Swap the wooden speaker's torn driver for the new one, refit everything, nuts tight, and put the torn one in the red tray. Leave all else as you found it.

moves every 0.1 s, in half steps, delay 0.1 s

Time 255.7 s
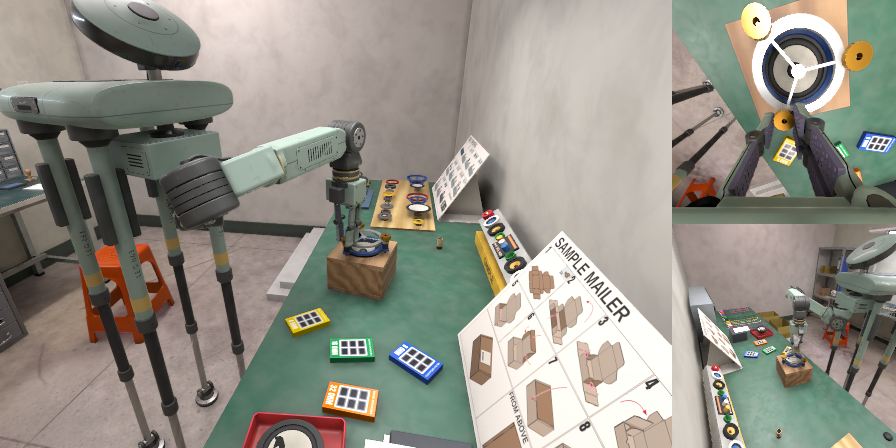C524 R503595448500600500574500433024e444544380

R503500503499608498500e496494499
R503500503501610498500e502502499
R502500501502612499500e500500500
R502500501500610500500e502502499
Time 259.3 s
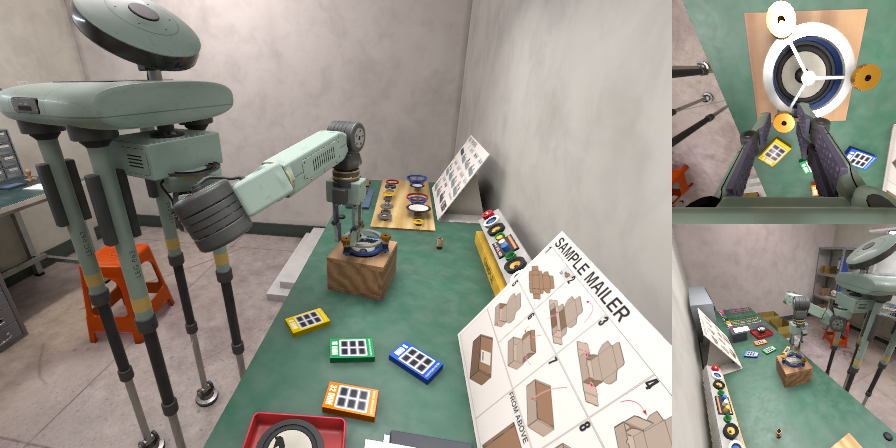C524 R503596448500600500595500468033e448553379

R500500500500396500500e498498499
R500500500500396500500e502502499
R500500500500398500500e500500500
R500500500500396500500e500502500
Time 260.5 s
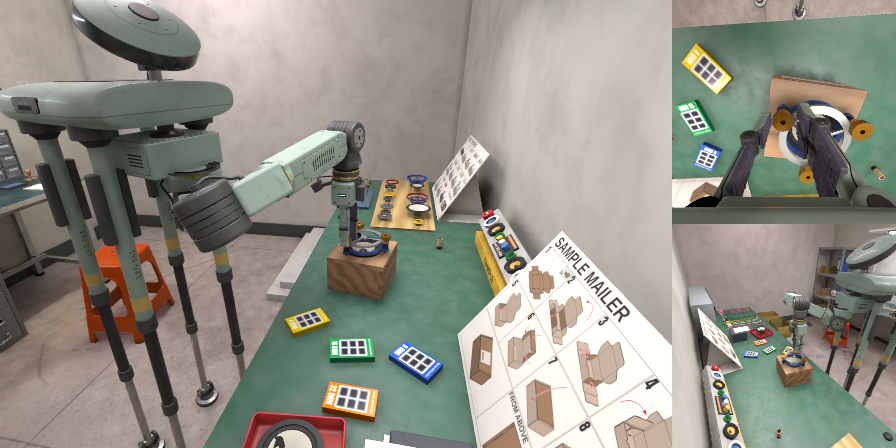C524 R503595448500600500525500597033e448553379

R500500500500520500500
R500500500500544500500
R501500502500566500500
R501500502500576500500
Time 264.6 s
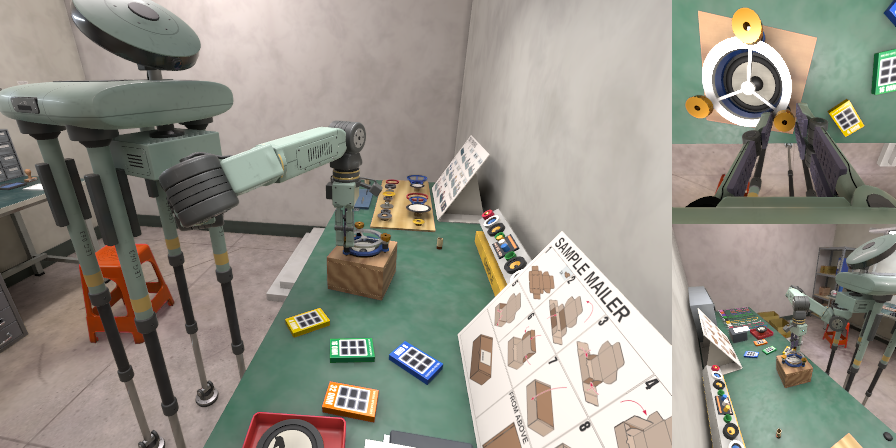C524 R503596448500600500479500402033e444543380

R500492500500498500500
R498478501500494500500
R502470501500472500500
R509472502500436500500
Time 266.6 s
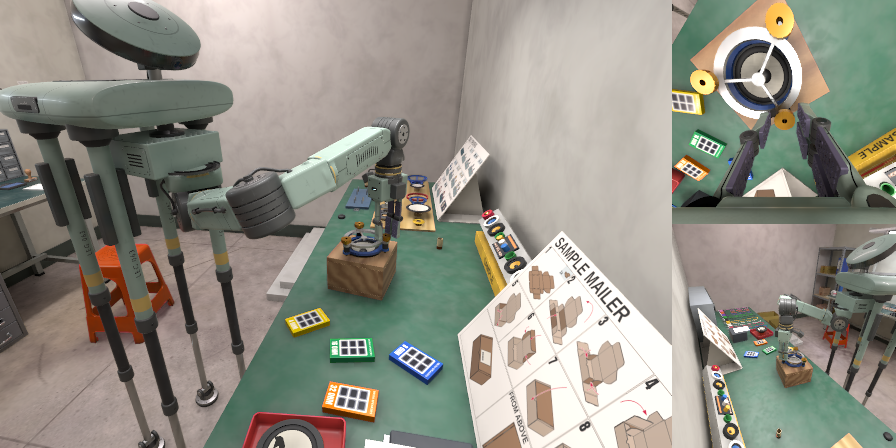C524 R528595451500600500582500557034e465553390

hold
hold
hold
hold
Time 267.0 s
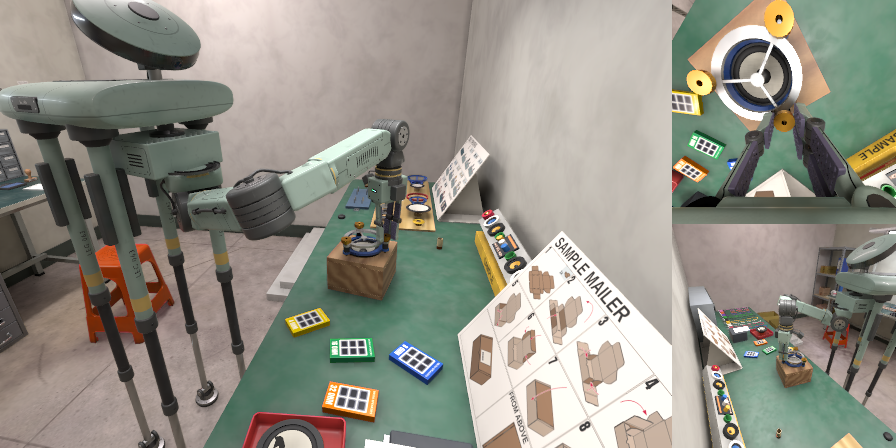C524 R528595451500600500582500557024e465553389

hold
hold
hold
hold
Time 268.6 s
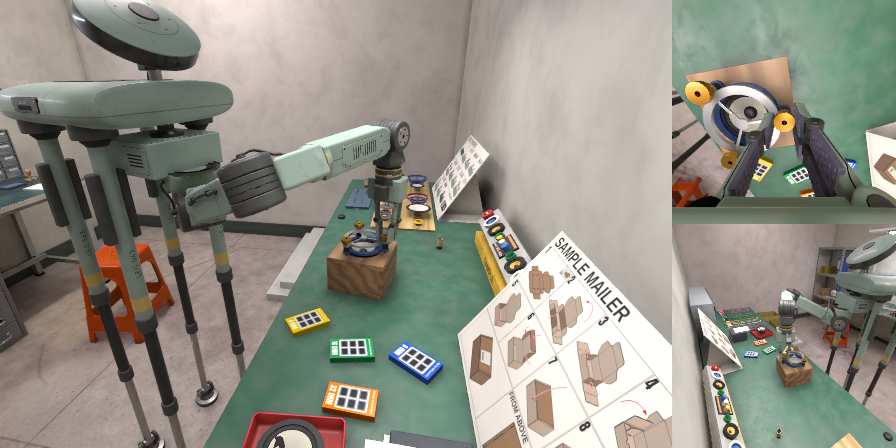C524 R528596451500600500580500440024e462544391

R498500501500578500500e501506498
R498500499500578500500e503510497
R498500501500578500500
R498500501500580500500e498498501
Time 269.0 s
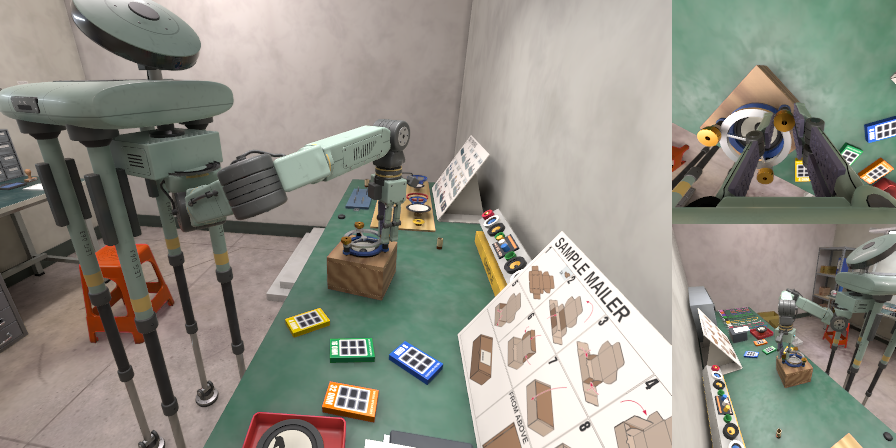C524 R528596451500600500535500406024e462545391

R498500501500580500500e501508498
R498500501500578500500
R498500501500576500500e498494501
R498500501500576500500e503510497
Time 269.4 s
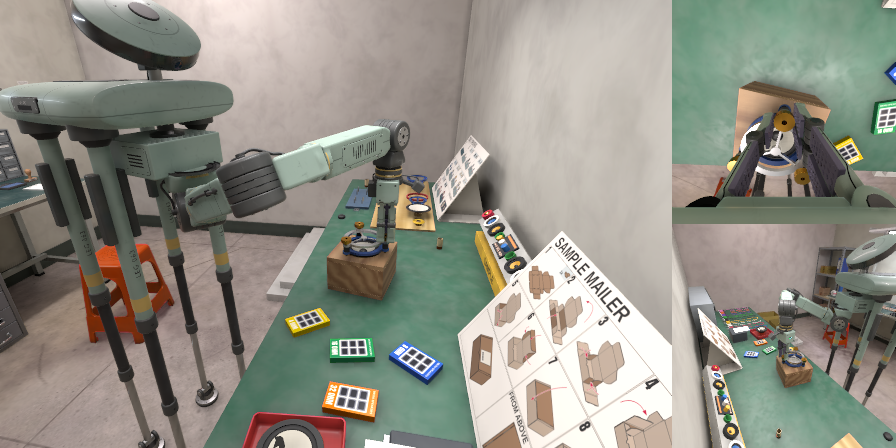C524 R528596451500600500478500402024e462544391

R498500501500558500500
R498500501500538500500
R500500500500488500500
hold
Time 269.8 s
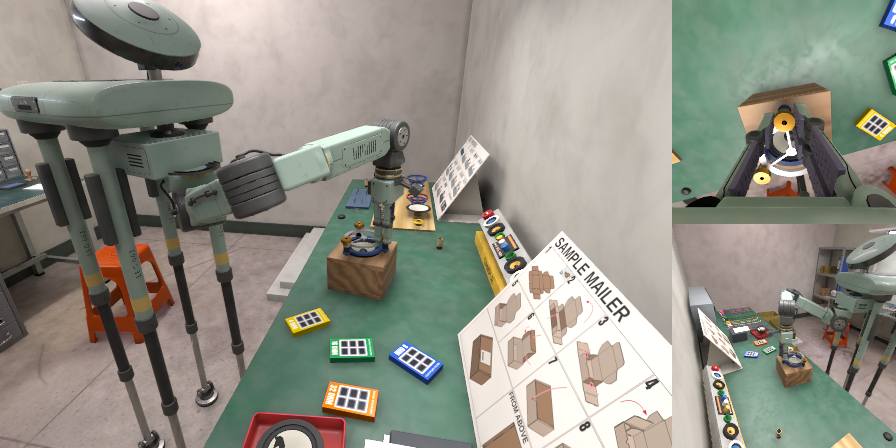C524 R528596451500600500446500416024e462545391

R500500500500488500500
hold
hold
R500500500500512500500
R500500500500526500500
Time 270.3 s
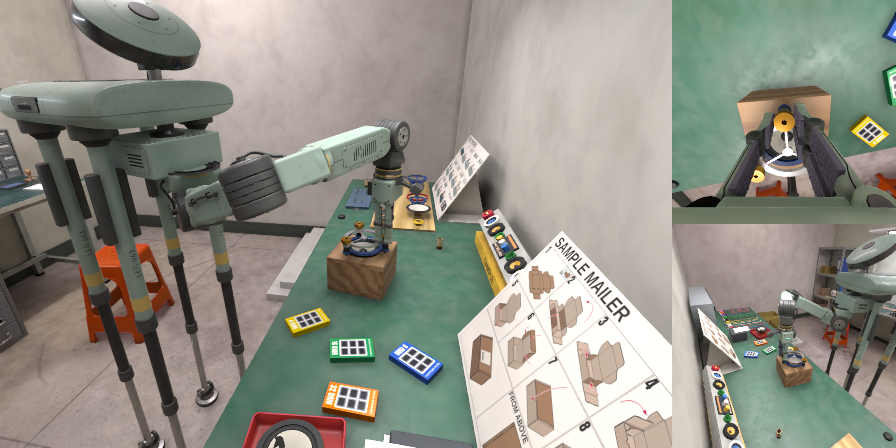C524 R528596451500600500453500412024e462545390

R500500500500534500500
R500500500500536500500
R500500500500536500500e502504499
R498500501500534500500e507522494
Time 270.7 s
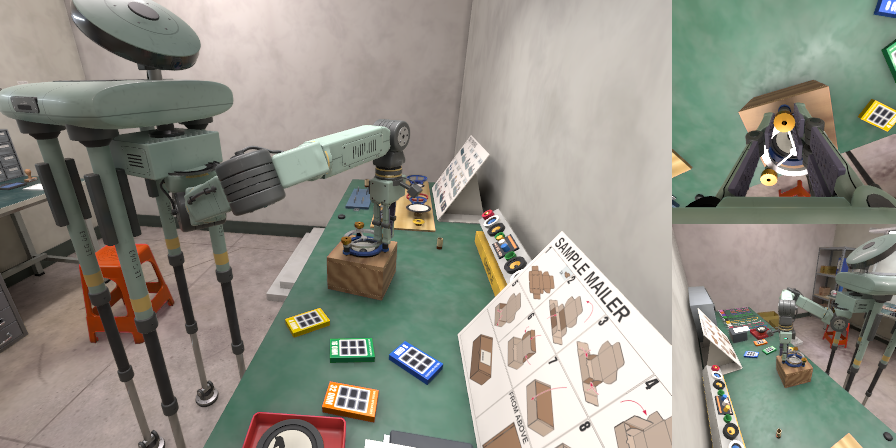C524 R528596451500600500435500424024e461543391

R498500501500522500500
hold
hold
R500500500500502500510
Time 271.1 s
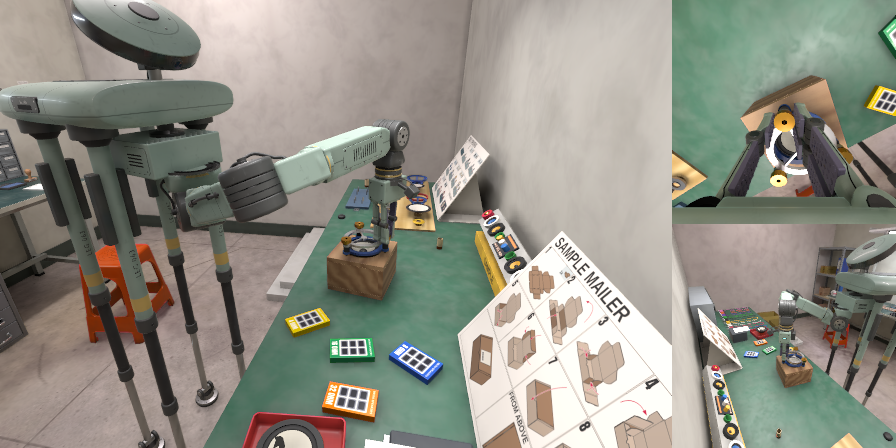C524 R528596451500600500426500433024e462546390

hold
hold
hold
R500498500
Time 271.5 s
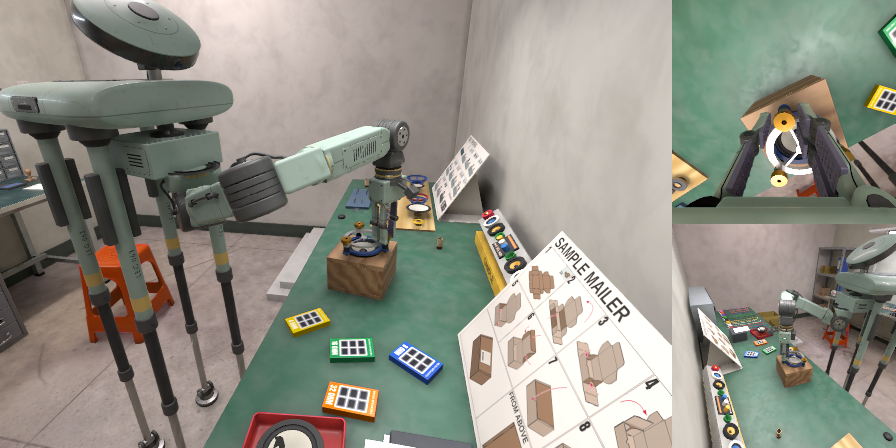C524 R528596451500600500426500433034e462546390

R500486500500494500500
R500472500500480500500
R497470503500448500500
R496478507500416500500
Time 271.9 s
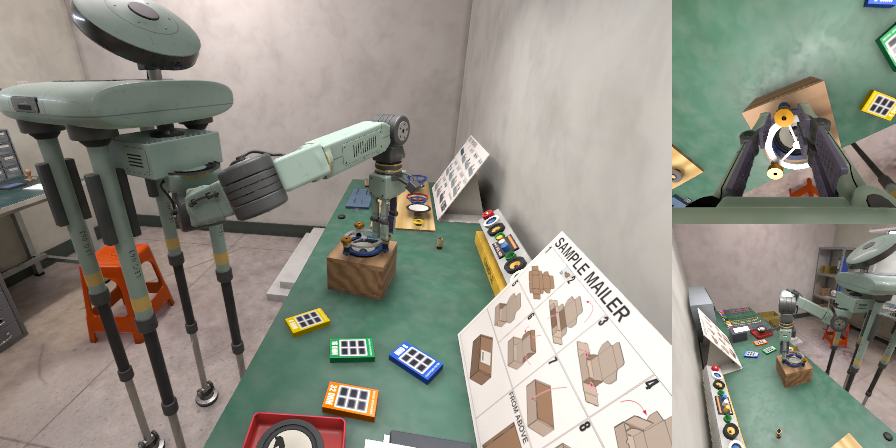C524 R528592451500600500434500425034e462545391

R493484512500402500500
R488486516500400500500
R483488521500396500500
R480492524500398500500e506500505
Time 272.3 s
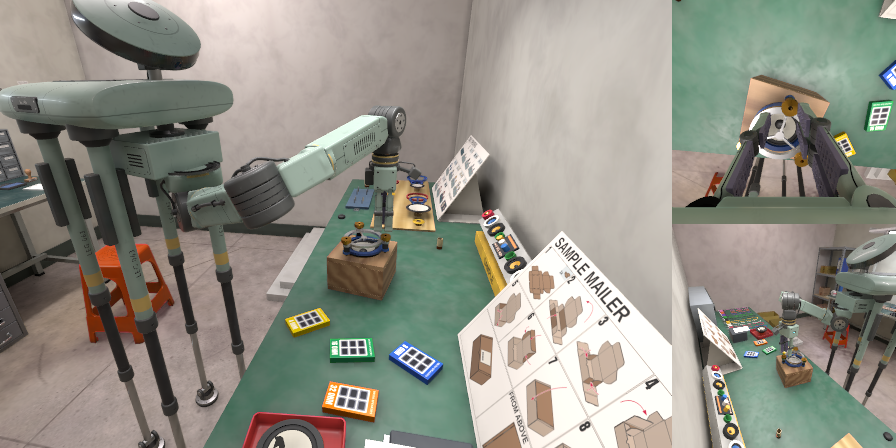C524 R526588454500600500500500400034e465549391

R475494530498398501500e506498507
R473496535500398500500e510504507
R475498536500398500500e506496507
R475500534500398500500e509500508
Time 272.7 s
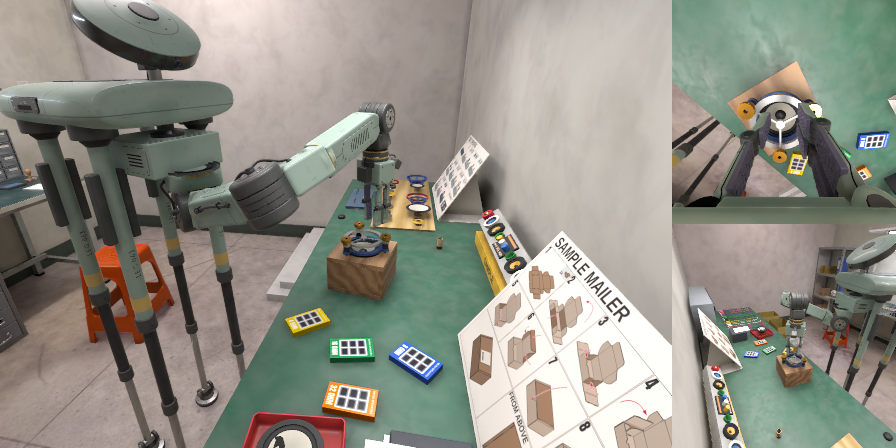C524 R521587461500600500569500428034e467550392

R474502532500398500500e509500508
R475506530501400502500e509498508
R479508527500398500500e510504507
R482510524500398500500e506500505
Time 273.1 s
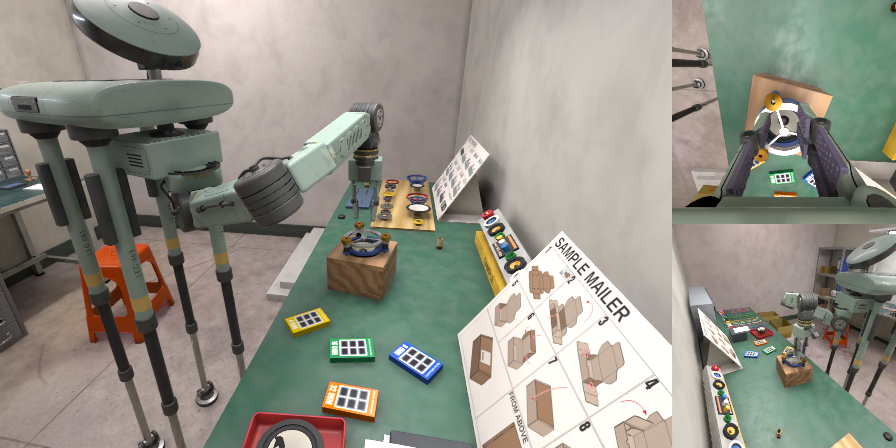C524 R515588468500600500600500495034e468549394

R487514518500396500500e507508504
R491516513500400500500e503502503
R494518508501414502500e502506499
R497518503500434500500
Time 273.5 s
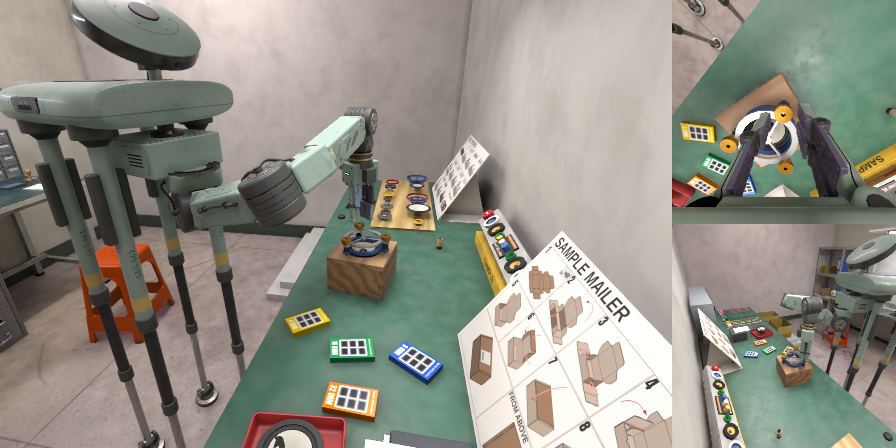C524 R513591472500600500577500564034e469550395

R498522501500460500500
R500524500500486500466
R500516500
hold
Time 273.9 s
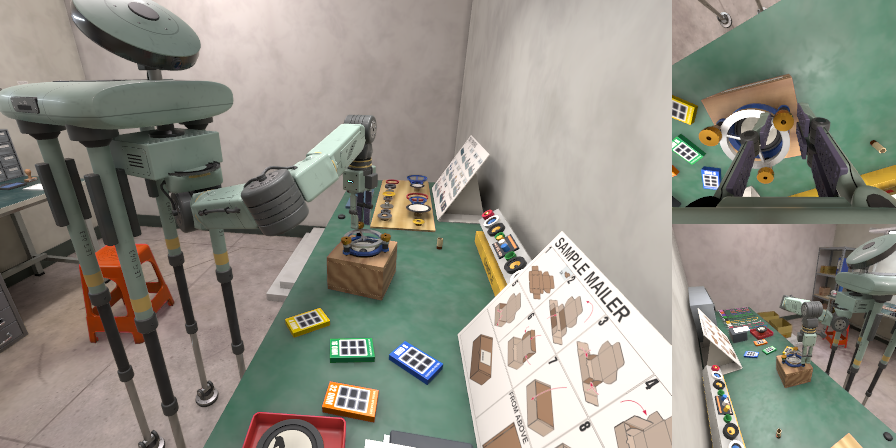C524 R512595472500600500559500581030e470553394

hold
hold
hold
hold
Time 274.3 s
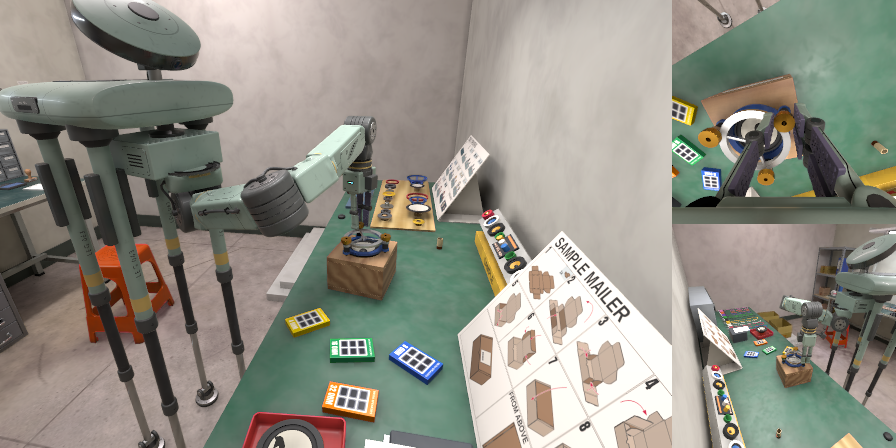C524 R512596472500600500559500581024e470554394

hold
hold
hold
R502500499500508500500
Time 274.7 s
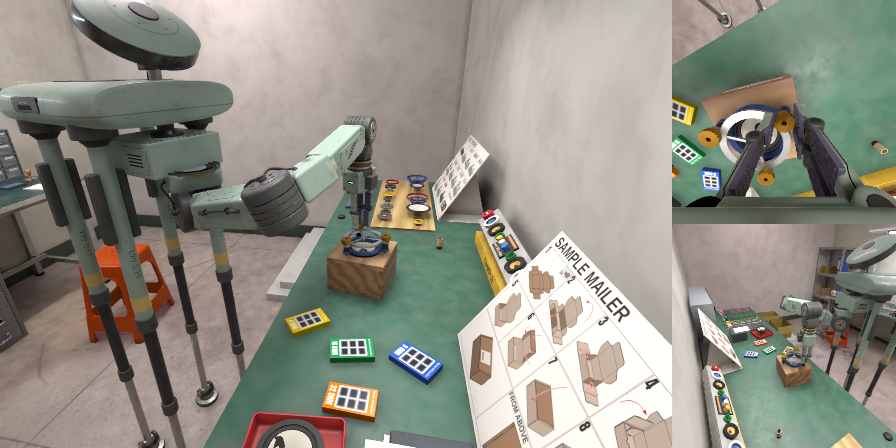C524 R512596472500600500559500581024e470554394

R502500499500520500500
R502500501500544500500
R502500501500568500500
R502500499500578500500
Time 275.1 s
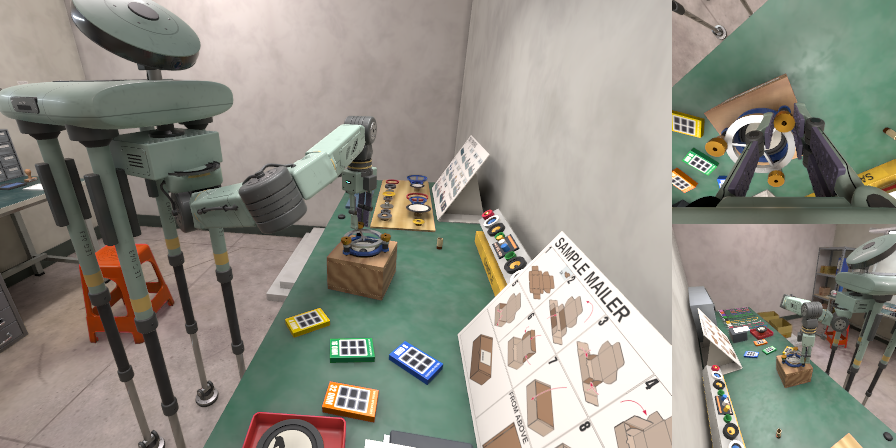C524 R512596472500600500576500565024e470552394

R502500499500580500500
R500500500500580500500
R500500500500580500500
R500500500500578500500e496492501
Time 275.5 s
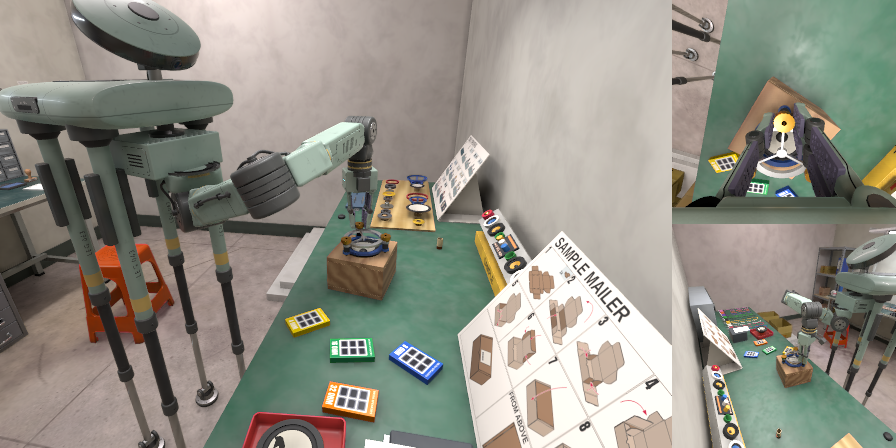C524 R512596472500600500599500512024e467546394

R500500500500580500500e502502501
R500500500500580500500e502500501
R500500500500580500500e504506501
R499500498500578500500
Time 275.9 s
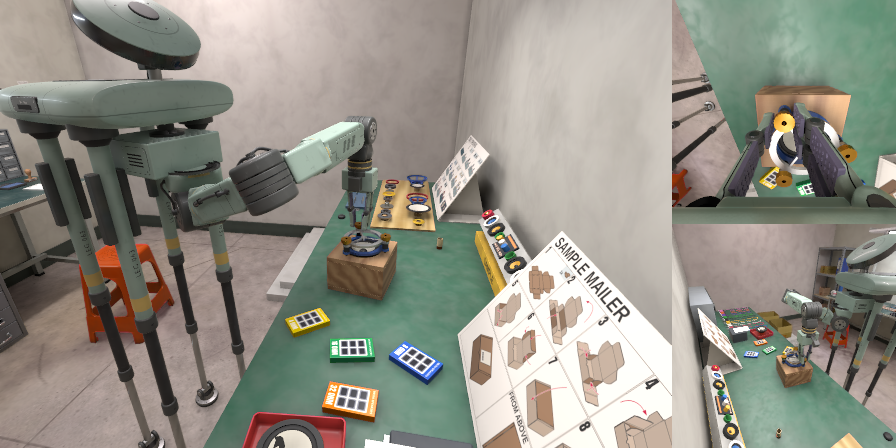C524 R513596472500600500589500455024e466544394

R498498499500578500500e501500502
R498500501498580501500e505504503
R498500501501580502500
R498500501500578500500e500498500
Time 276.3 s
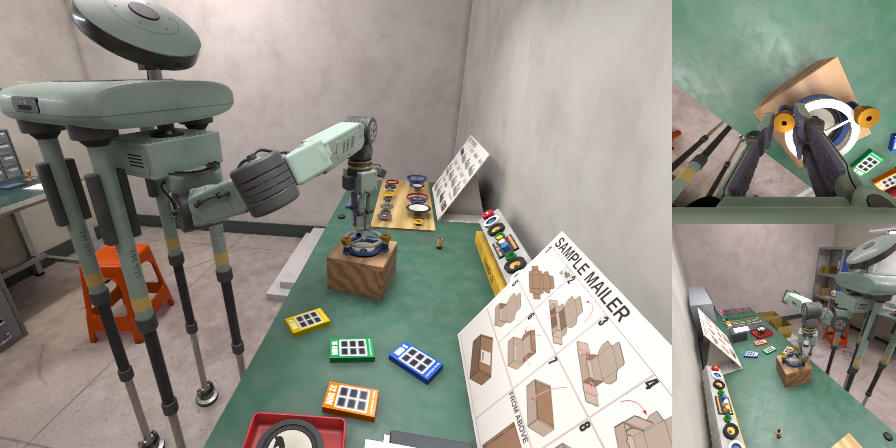C524 R513596472500600500549500413024e467545394

R498500501500578500500e502504499
R498498501501578502500
R498498501501576502500e502502501
R498498501500558500500e506512498
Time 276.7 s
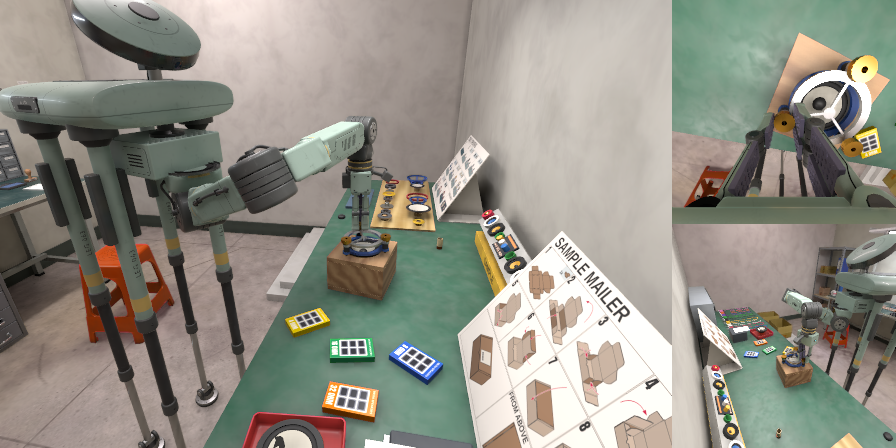C524 R513596472500600500494500400024e466543395

R496498501500538500500
R496498501500530500500
R500500500500498500500
hold
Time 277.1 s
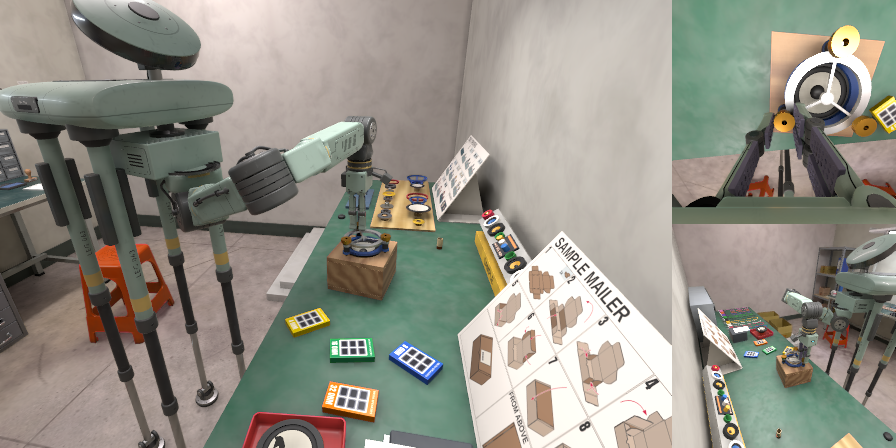C524 R513596472501600500468500405024e466544394

hold
hold
hold
R500500500500512500500
R500500500500526500500
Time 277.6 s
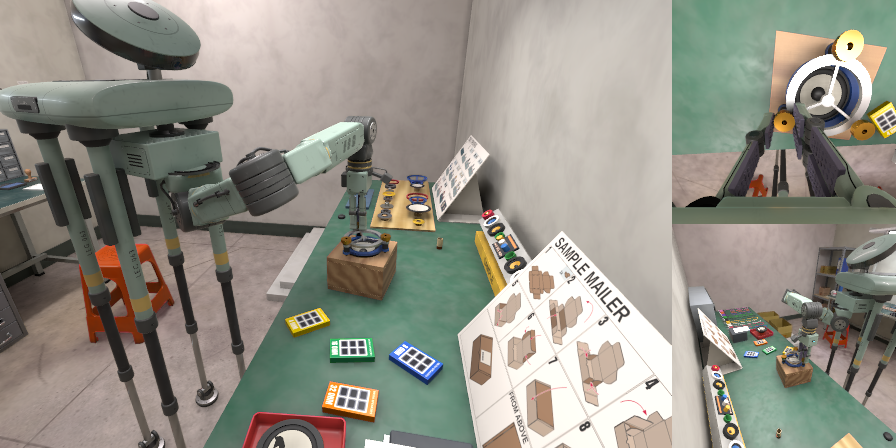C524 R513596472500600500474500403024e466545394

R500500500500532500500
R500500500500534500500e502506499
R500500500500536500500e510520497
R500500500500534500500
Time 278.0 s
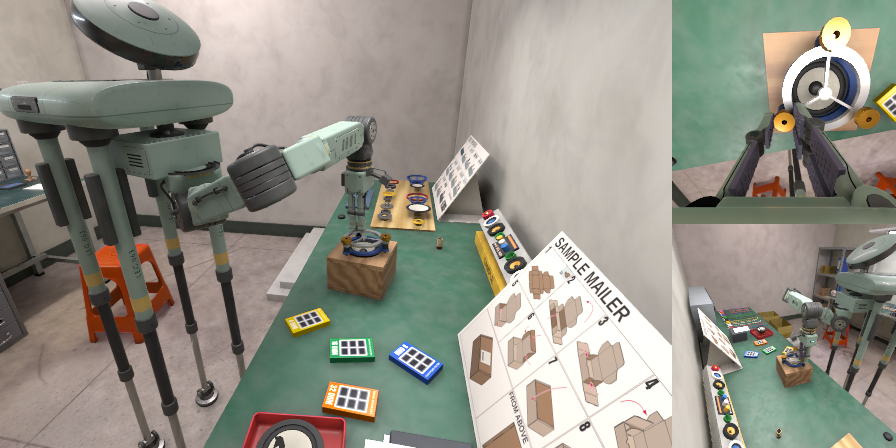C524 R513596472500600500455500410024e466544395

R500500500500522500500
hold
hold
R500500500500502500510
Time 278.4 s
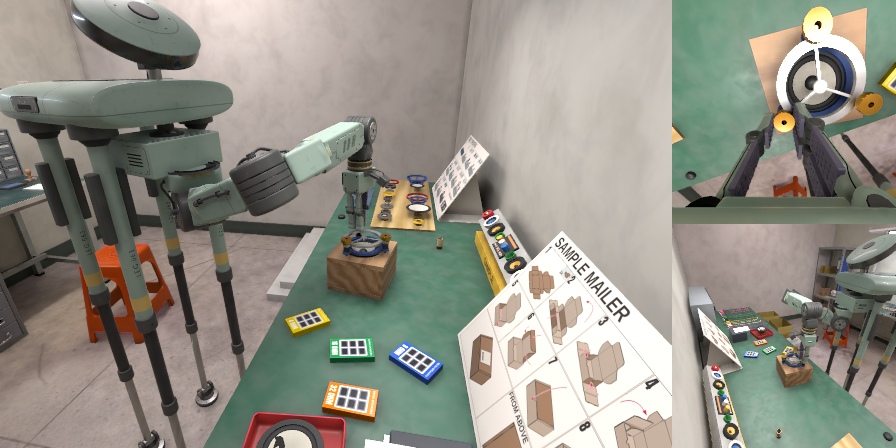C524 R513596472500600500442500418024e467544394

hold
hold
R500500500500500500500
R500496500
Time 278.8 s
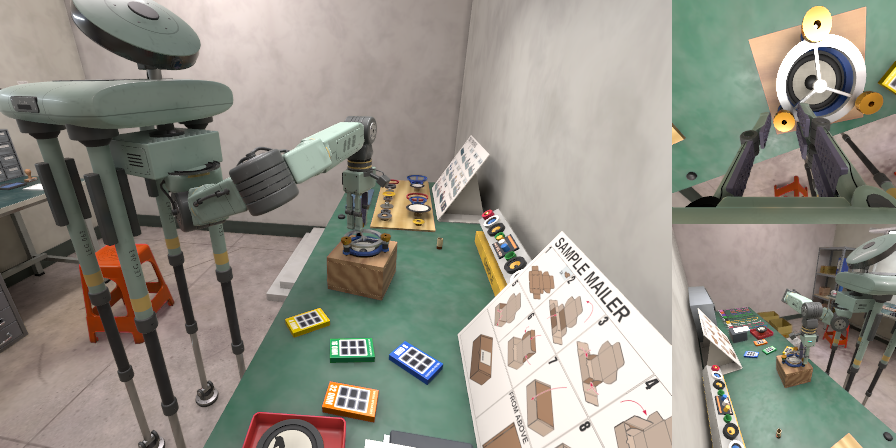C524 R513596472500600500441500419034e466544395

R500482500
R497464497500500500540
R478448488500500500540e481484493
R455438475500500500540e465484481
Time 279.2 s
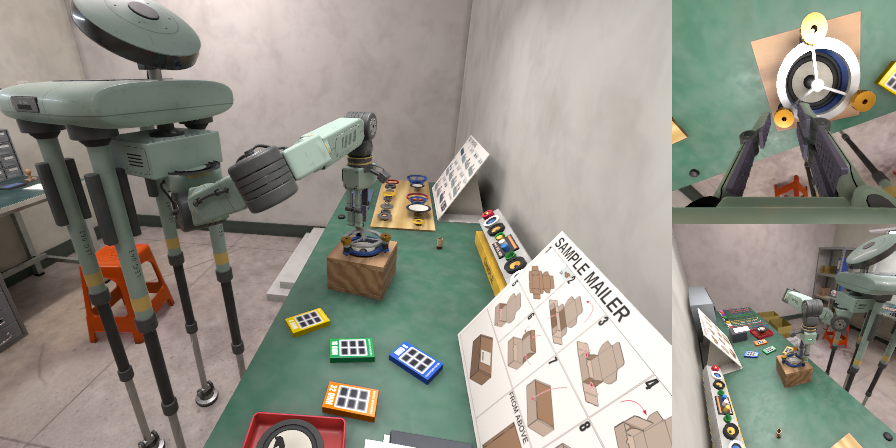C524 R512592471501600500442500419034e466543395

R435440463500500500540
R423448456501500502540
R421456456501500502540
R425460457499500502540
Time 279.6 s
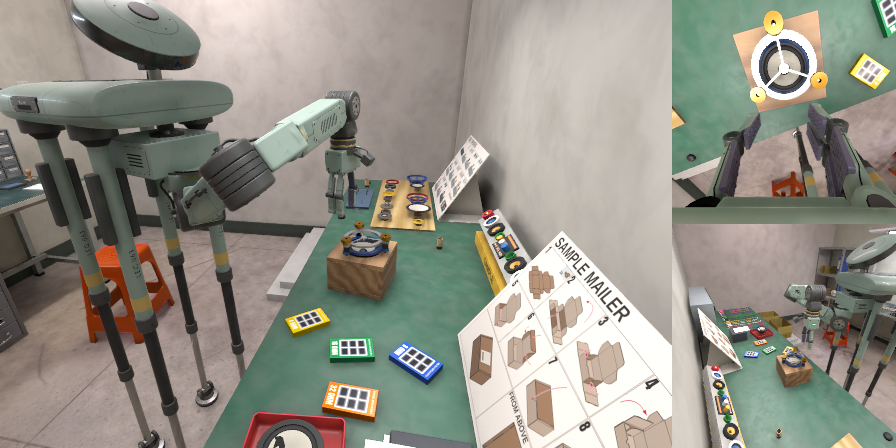C524 R500579464501600500442501419065e455539388

R443472469499500502540
R463482479499500502538
R483492490
hold
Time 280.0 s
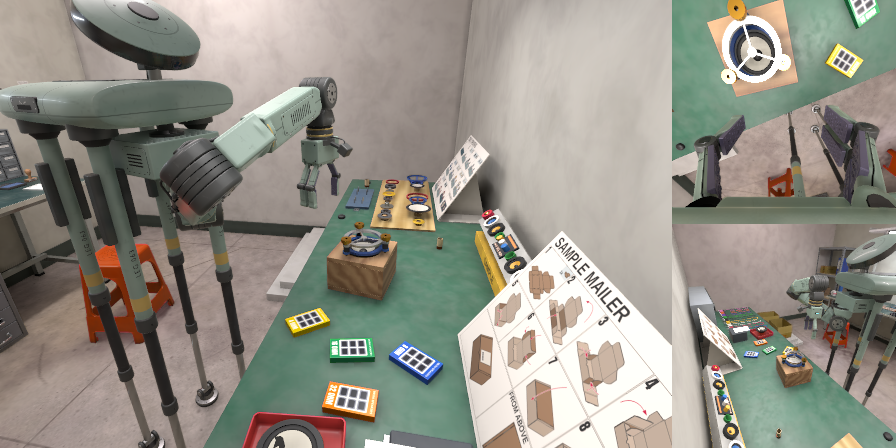C524 R488573457501600500441500419100e444538383

hold
hold
hold
hold
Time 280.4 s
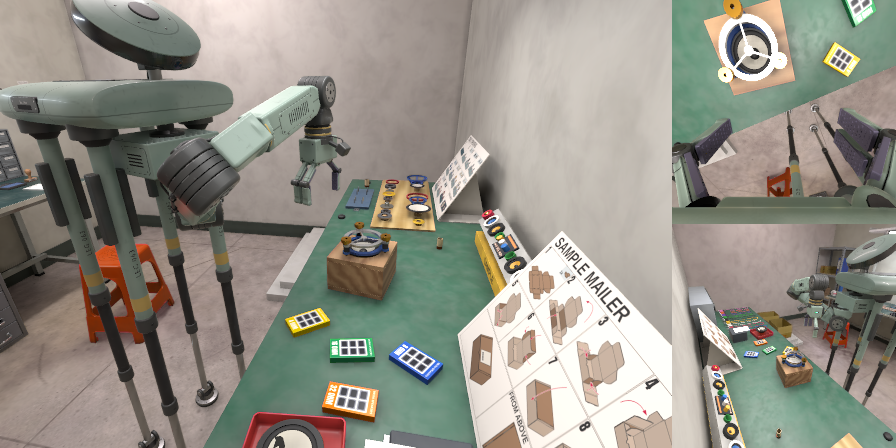C524 R487572457500600499441500419120e444538383

hold
hold
hold
hold
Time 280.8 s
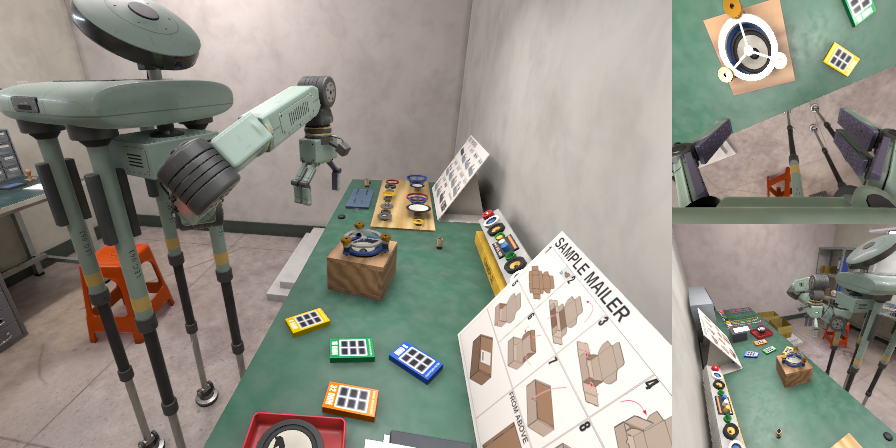C524 R487572457500600499441500419120e444538383

hold
hold
hold
hold
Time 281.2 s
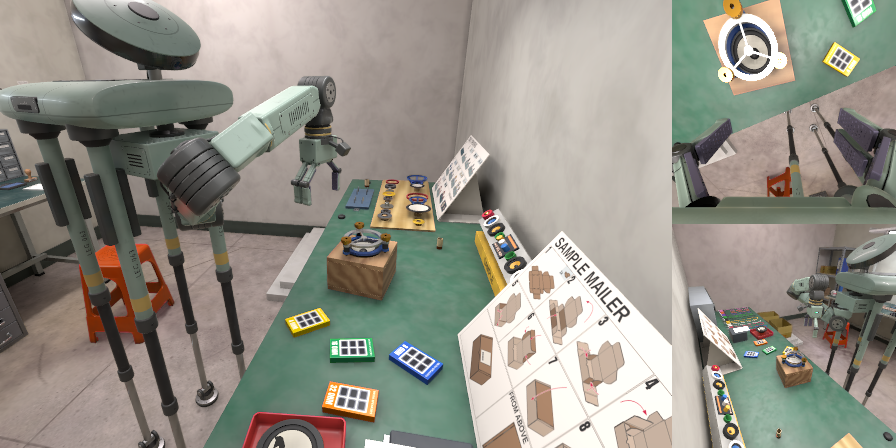C524 R487572457500600499441500419120e444538383

done
